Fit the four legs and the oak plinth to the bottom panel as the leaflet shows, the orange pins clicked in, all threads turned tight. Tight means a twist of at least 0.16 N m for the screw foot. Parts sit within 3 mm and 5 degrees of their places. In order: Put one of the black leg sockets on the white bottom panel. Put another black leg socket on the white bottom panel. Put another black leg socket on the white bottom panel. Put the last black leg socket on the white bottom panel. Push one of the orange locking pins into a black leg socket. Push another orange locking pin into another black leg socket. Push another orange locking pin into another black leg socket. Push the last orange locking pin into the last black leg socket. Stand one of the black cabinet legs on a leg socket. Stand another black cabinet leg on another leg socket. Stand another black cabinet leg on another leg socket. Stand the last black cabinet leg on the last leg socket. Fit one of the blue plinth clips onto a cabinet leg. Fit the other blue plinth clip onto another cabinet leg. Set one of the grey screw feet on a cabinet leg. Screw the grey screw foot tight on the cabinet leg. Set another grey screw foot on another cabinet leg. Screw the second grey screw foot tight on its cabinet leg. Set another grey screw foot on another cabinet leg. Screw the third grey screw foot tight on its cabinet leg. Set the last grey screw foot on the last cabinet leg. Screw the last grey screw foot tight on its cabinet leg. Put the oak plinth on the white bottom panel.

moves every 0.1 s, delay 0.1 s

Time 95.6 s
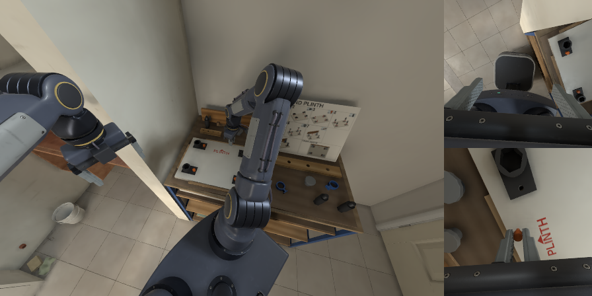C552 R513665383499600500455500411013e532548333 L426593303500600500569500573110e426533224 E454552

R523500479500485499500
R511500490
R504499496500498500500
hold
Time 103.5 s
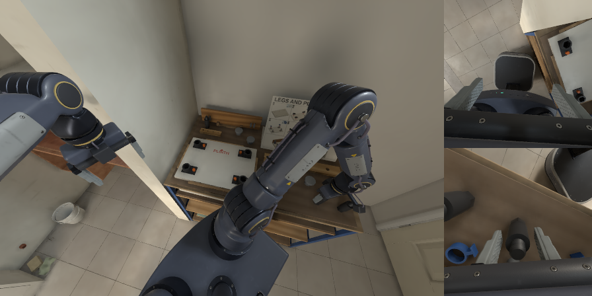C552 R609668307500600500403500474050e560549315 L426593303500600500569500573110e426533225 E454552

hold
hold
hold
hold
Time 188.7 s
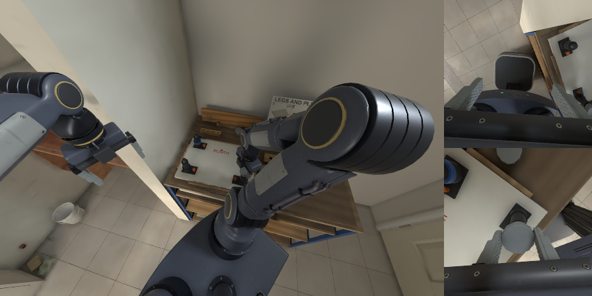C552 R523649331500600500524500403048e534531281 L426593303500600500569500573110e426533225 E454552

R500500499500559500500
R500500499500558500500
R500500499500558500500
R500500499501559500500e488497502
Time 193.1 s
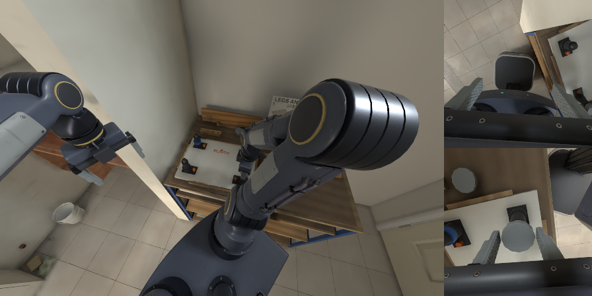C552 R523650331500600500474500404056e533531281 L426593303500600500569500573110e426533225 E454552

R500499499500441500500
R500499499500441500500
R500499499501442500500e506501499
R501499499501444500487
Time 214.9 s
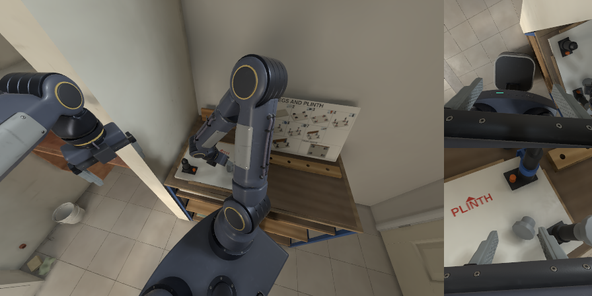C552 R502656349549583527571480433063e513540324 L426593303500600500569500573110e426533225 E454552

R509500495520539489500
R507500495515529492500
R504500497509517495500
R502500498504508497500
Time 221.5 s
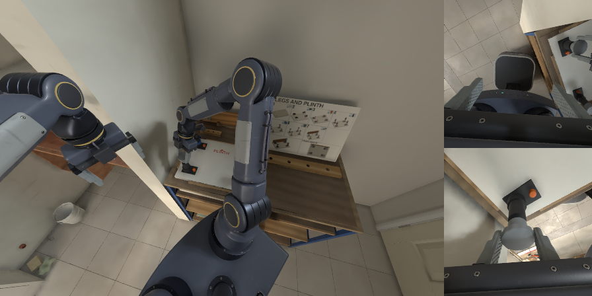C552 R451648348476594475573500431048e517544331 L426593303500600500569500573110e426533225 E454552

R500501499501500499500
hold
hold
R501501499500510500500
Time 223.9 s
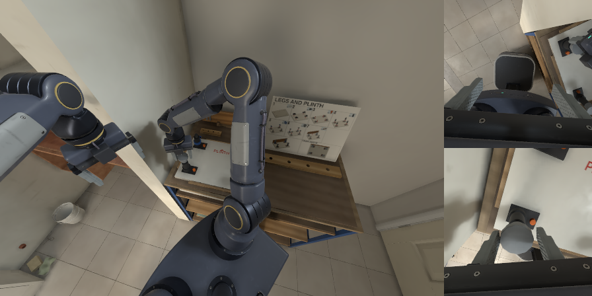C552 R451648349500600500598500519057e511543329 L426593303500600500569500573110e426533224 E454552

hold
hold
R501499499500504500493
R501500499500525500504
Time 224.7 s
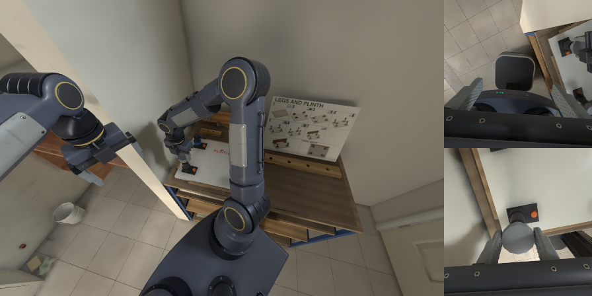C552 R451648349501600500588499453048e510542327 L426593303500600500569500573110e426533225 E454552

R500501499501560501500
R500501500501560501500
R500501500501560501500
R500501500501559500500
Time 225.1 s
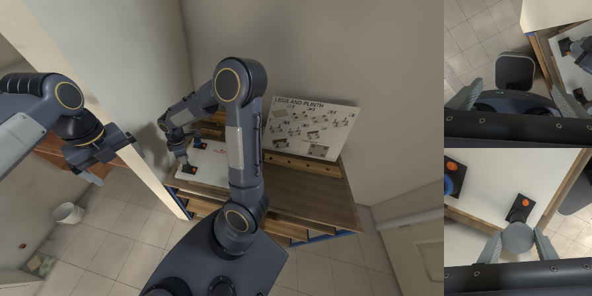C552 R451648349500600499518499402048e507541324 L426593303500600500569500573110e426533225 E454552

R500501501501559500500
R500501501501560500500
R501501501501558500500
R501501501501559499500
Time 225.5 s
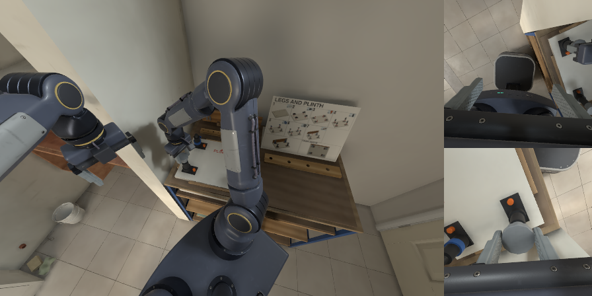C552 R451649349500600499436499423048e503539320 L426593303500600500569500573110e426533225 E454552

R501501500501560499500
R502501500501559499500
R502501500501560499500
R502502500500558499500
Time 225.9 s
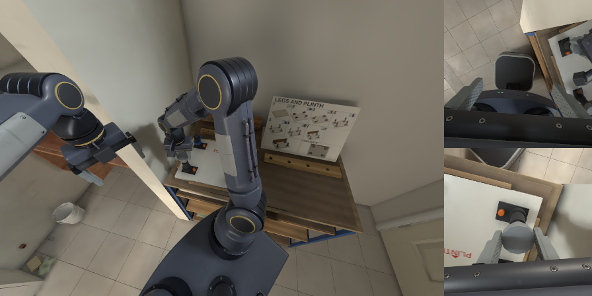C552 R451649349499600499400499502048e500538316 L426593303500600500569500573110e426533225 E454552

R502502499500559499500
R502502499500559499500e482499484
R502502499500554499510
R501501499500534499508
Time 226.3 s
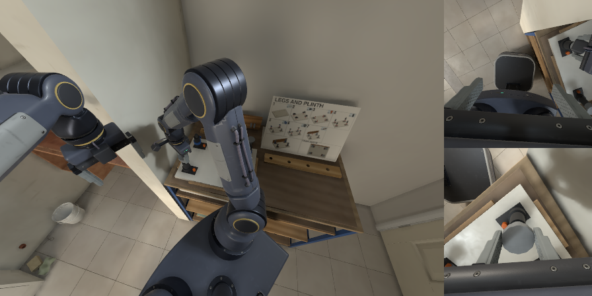C552 R451649349499600500438500579048e494537310 L426593303500600500569500573110e426533225 E454552

R501501499500512499500
hold
R502501499500500500500
hold
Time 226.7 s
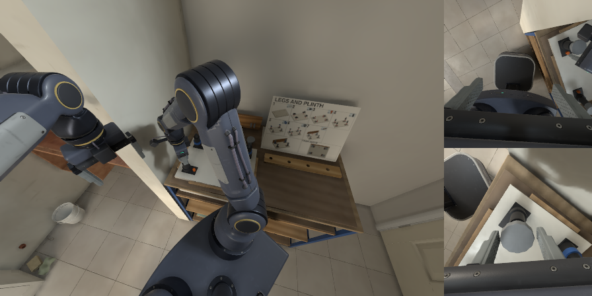C552 R451649349500600500455500589056e491537308 L426593303500600500569500573110e426533225 E454552

R500499499500496500500
R500499499500475500500
R501498499500453500500
R501498499500443500500
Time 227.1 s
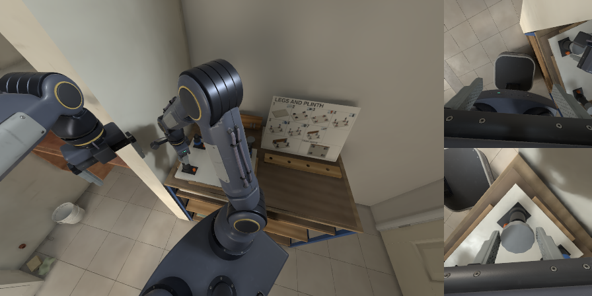C552 R451649349500600500434500575056e492537309 L426593303500600500569500573110e426533225 E454552

R500499499500442500500
R500499499500442500500
R501499499500442500500
R501499499500441500500
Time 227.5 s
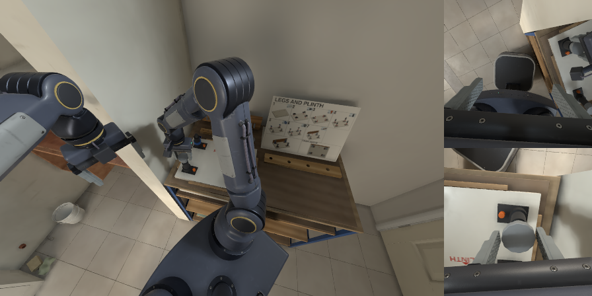C552 R451649349500600500400500496056e498537314 L426593303500600500569500573110e426533224 E454552

R500499499500442500500
R500499499500442500500
R500500499500442500500
R501500499500441500500
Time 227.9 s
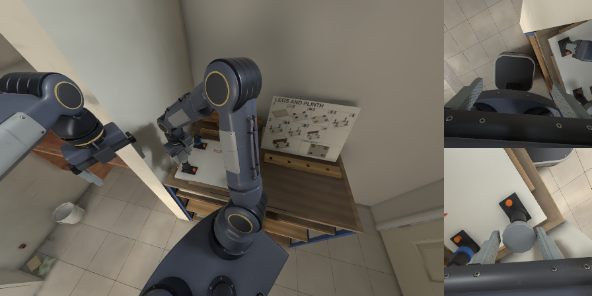C552 R451649349500600500440500420056e502539319 L426593303500600500569500573110e426533224 E454552

R501499499500442500500
R500499499500442500500
R500499499500441500500
R500499499500442500500
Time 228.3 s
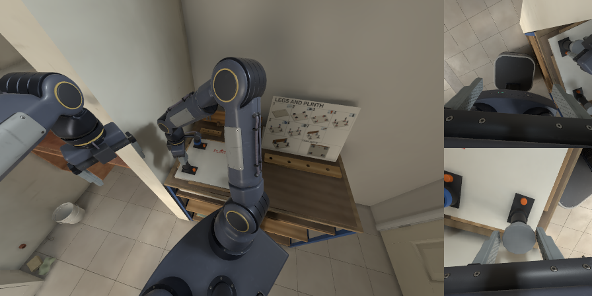C552 R451649349500600500524500403056e506540323 L426593303500600500569500573110e426533224 E454552

R501499499501441500500
R501500499501442500500
R500500499500442500500
R500499499500442500500
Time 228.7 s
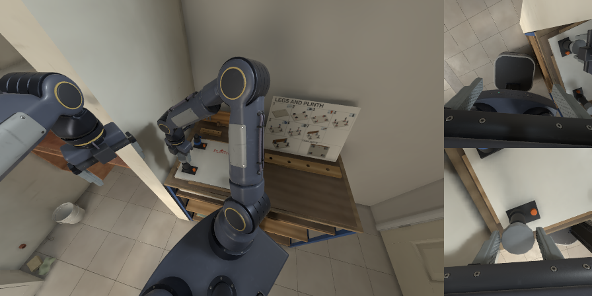C552 R451649349500600500595500468056e510542327 L426593303500600500569500573110e426533224 E454552

R500499499500445500487
R501499499500466500500
R501499499500488500500
hold
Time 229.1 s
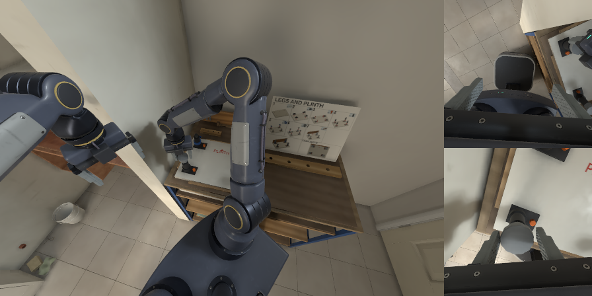C552 R451649349500600500598500520056e511544329 L426593303500600500569500573110e426533224 E454552

hold
R500500499
R500500499500504500500
R500500499500525500493
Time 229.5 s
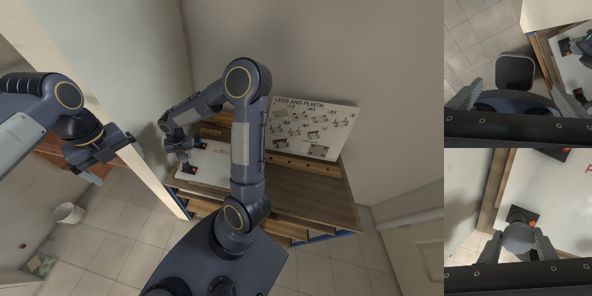C552 R451649349500600500598500519048e512544329 L426593303500600500569500573110e426533224 E454552

R500501499500547500504
R500501499500558501500
R500501499500558501500
R500501499501559501500
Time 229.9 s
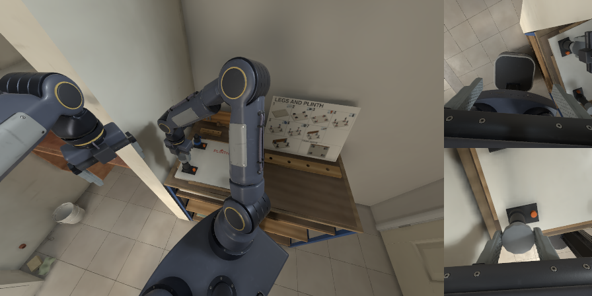C552 R452649349500600499588499452048e510542328 L426593303500600500569500573110e426533225 E454552

R499501499501559500500
R499501500501560500500
R500501500501558501500
R500501501501559501500
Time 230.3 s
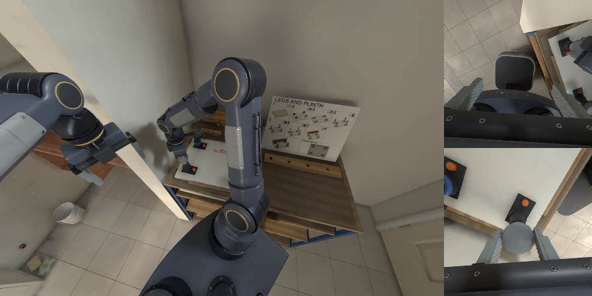C552 R451649349501600499519499402048e506541324 L426593303500600500569500573110e426533225 E454552

R500501501502559500500
R500501501502560500500
R501501501502560500500
R501501501501561499500
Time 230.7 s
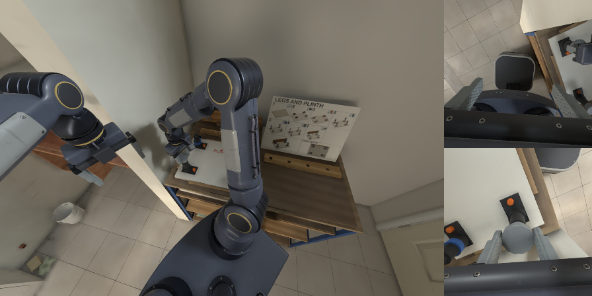C552 R451649349499600499435499424048e504539321 L426593303500600500569500573110e426533225 E454552

R502501501501559499500
R502501500501558499500
R502501500500558499500e484497486
R502501500500559499500
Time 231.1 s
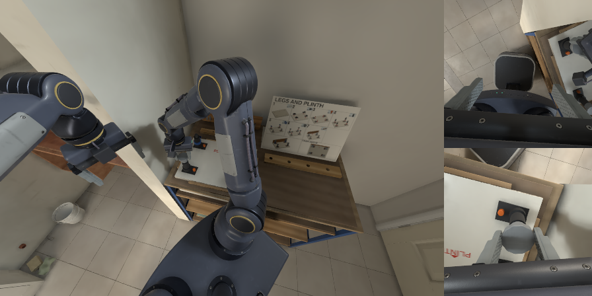C552 R451649349499600500400499502048e500538316 L426593303500600500569500573110e426533225 E454552

R502501499500560499500
R502501499500560499500
R502501499500555499500
R501501499500535499500
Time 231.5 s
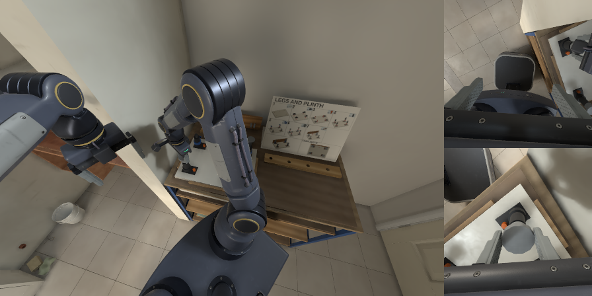C552 R451649349500600500438500578048e493537310 L426593303500600500569500573110e426533225 E454552

R501501499500513500500
hold
hold
R501501499500500500510
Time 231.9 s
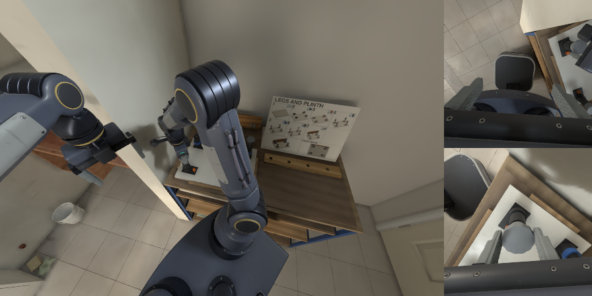C552 R451649349500600500455500589048e491537308 L426593303500600500569500573110e426533225 E454552

R501501499500500500508
hold
hold
R501499499500496500500
R501498498500475500500
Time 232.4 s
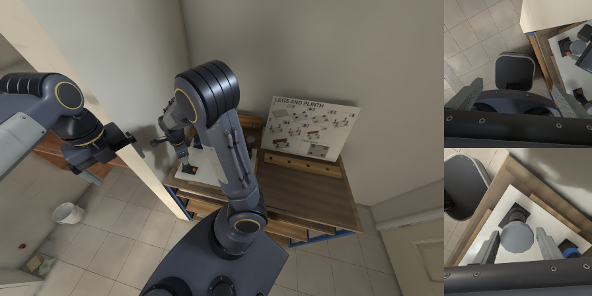C552 R451650349500600500455500589056e491537308 L426593303500600500569500573110e426533224 E454552

R500498499500453500500
R500499499500444500500
R500500499501443500500
R501499499501442500500
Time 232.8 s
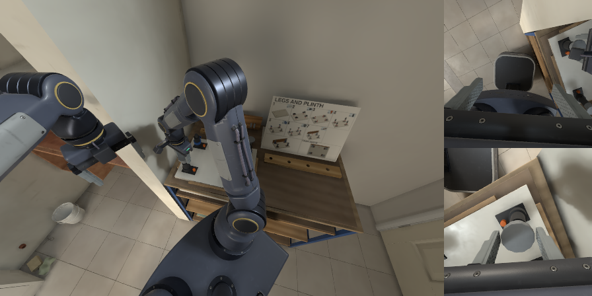C552 R451649349500600500413500549056e495537312 L426593303500600500569500573110e426533224 E454552

R501499499500440500500
R500499499500442500500
R500499500500442500500
R501500499500442499500
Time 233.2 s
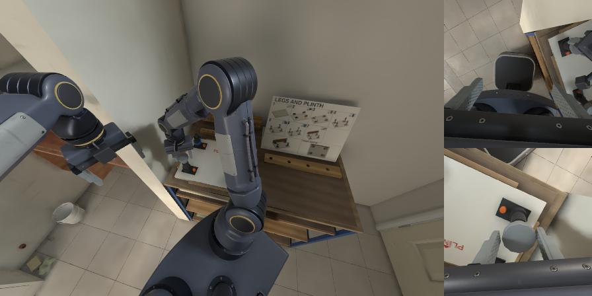C552 R451649349500600500407500463056e500538317 L426593303500600500569500573110e426533224 E454552

R501500499500441500500
R500499499500442500500
R500499499500442500500
R500499499500441500500
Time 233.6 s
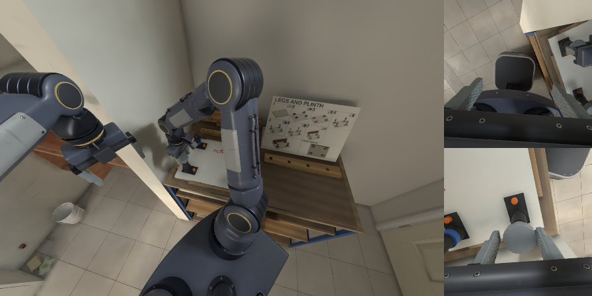C552 R452649349500600500469500405056e504540321 L426593303500600500569500573110e426533224 E454552

R501499499500441500500
R501499499501441500500
R500499499501442500500
R500499499500441500500
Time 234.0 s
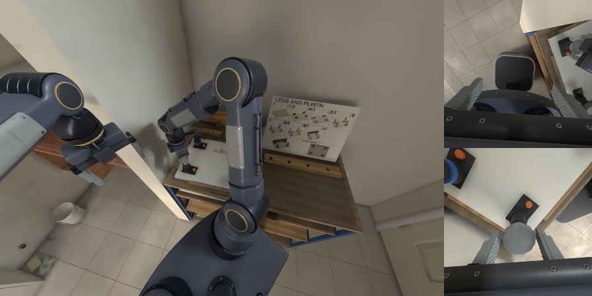C552 R452649349500600500554500416056e507541325 L426593303500600500569500573110e426533224 E454552

R500500499500441500500
R501500499500441500500
R501499498500445500487
R500499499500467500500
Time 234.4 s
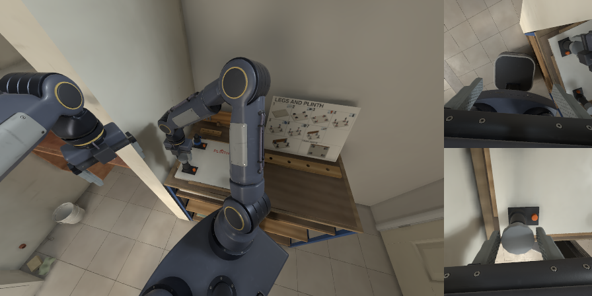C552 R452649349500600500600500491056e510543329 L426593303500600500569500573110e426533224 E454552

hold
hold
R500499499500500500500
hold
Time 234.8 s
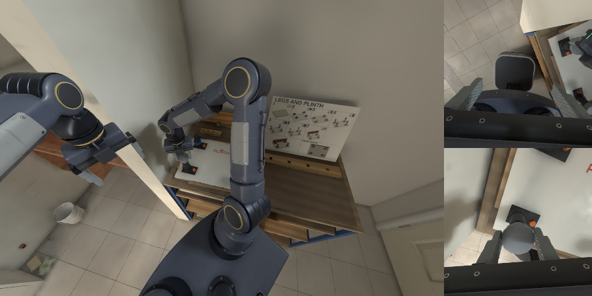C552 R451649349500600500598500520048e511544330 L426593303500600500569500573110e426533224 E454552

R501500498500504500493
R501500498501525500504
R501500499500547500500
R500500499500556500500
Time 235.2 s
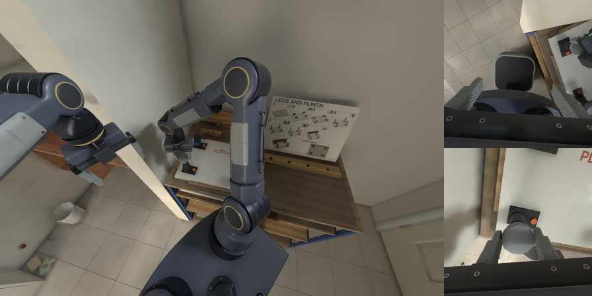C552 R451649349500600500600500495048e511543329 L426593303500600500569500573110e426533224 E454552

R500500499500559500500
R500500499500559500500
R500500499501558501500
R500500500501558500500
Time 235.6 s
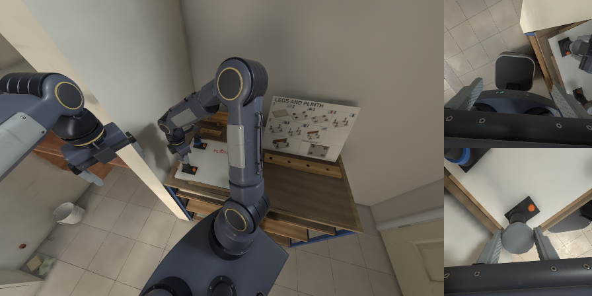C552 R452649349501600499558499419048e508542326 L426593303500600500569500573110e426533225 E454552

R500500500501558500500
R500500500501559500500
R500500500501559501500
R500500501501559500500
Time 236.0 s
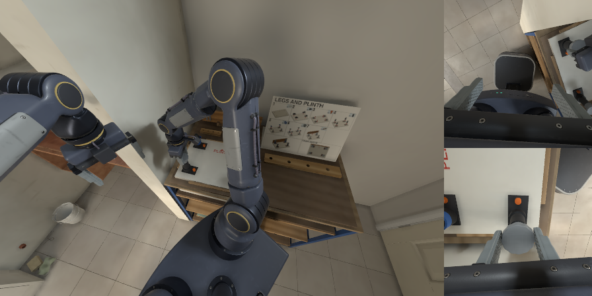C552 R451649349500600499474499403048e505540323 L426593303500600500569500573110e426533225 E454552

R500500501501559500500
R501500501501559499500
R501501500501558499500
R502501499501559499500
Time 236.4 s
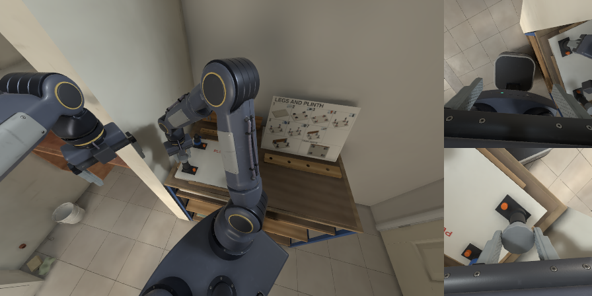C552 R451650349499600499409499459048e501539319 L426593303500600500569500573110e426533225 E454552

R502501499501559499500
R502501499500558499500
R501501499500558500500e483499486
R501501499500559500500
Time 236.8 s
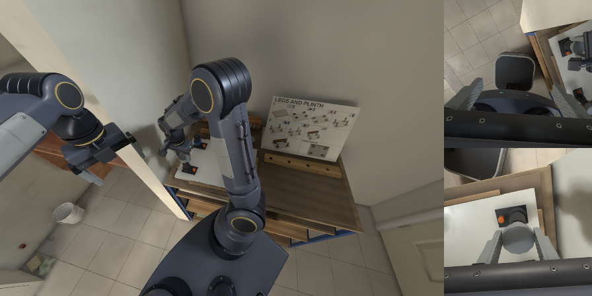C552 R451650349500600500411500545048e497538314 L426593303500600500569500573110e426533225 E454552

R501501499500554500510
R501500499500534500508
R501500499500513500500
hold
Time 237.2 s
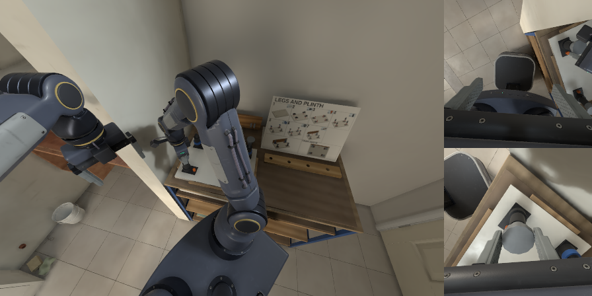C552 R451650349500600500455500589048e491537308 L426593303500600500569500573110e426533225 E454552

hold
hold
R500500499500495500500
R500499499500475500500
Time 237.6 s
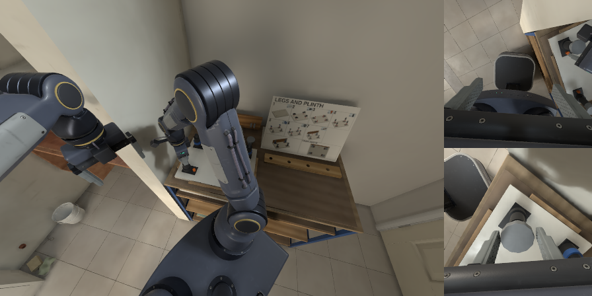C552 R451650349500600500455500589056e491537308 L426593303500600500569500573110e426533225 E454552

R501499499500453500500
R501499499500443500500
R501499499500442500500
R500499499501442500500
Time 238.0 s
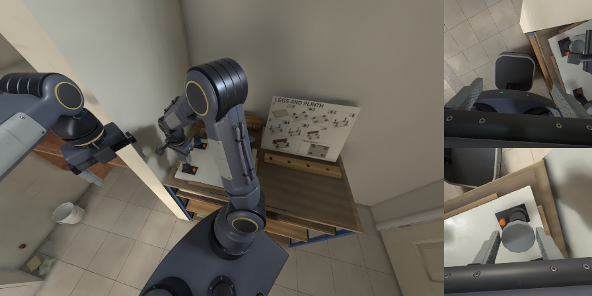C552 R451650349500600500408500540056e495537312 L426593303500600500569500573110e426533224 E454552

R500499499501442500500
R500499499500441500500
R501499499500442500500
R501499499500442500500
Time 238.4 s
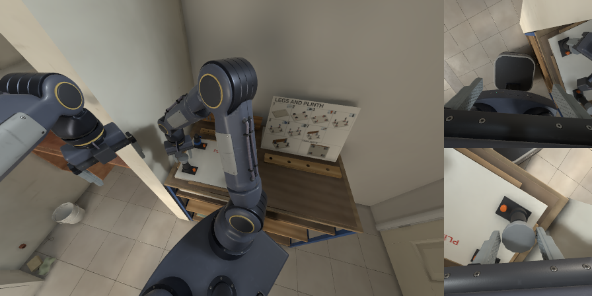C552 R451650349500600500411500453056e500538317 L426593303500600500569500573110e426533224 E454552

R500499499500442500500
R500499499500440500500
R500499499500441499500
R500499499500441500500
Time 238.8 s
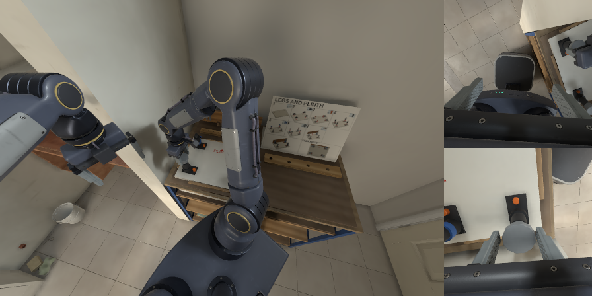C552 R452650349500600500480500402056e504540321 L426593303500600500569500573110e426533224 E454552

R500500499500441500500
R501500499501442500500
R501499499501441500500
R501499499500441500500
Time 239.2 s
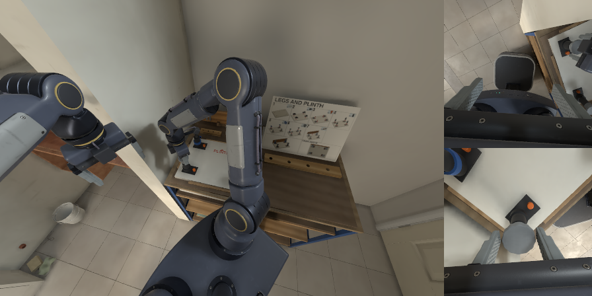C552 R451650349500600500564500423056e507541325 L426593303500600500569500573110e426533224 E454552

R500499499500442500500
R500500499500441500500
R500499499500445500487
R500499499500466500500
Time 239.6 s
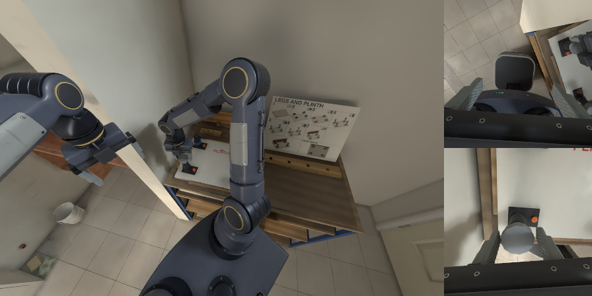C552 R451650349500600500600500500056e510543329 L426593303500600500569500573110e426533224 E454552

R501499499500489500500
hold
R500500498
hold
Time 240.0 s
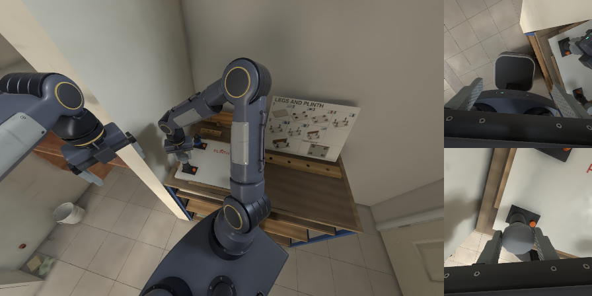C552 R452650349500600500598500520048e511544330 L426593303500600500569500573110e426533224 E454552

R500499498500500500493
R500499499500500500504
hold
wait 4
R501500499500524500500
